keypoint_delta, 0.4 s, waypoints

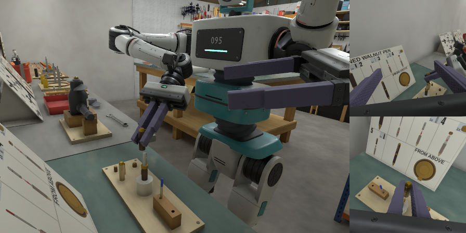R -75 222 482, -38 62 -69, -88 0 48, 15. L 96 57 345, -97 18 18, 16 -14 98, 128. Base. Camera 385, 1 32 95, 100 -4 0

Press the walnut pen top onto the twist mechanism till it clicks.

R506504496486498507512498492 L500500500499500501499499501 B500500500
